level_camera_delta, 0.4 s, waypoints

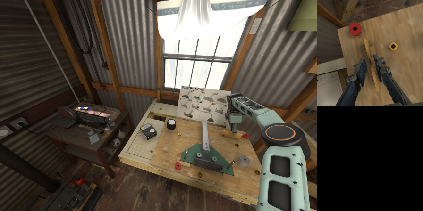R 554 606 527, 33 94 -7, -29 3 -96, 22. Base. Camera 689, 0 58 81, 100 0 0

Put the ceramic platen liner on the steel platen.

R500500500500500501478 B500500500
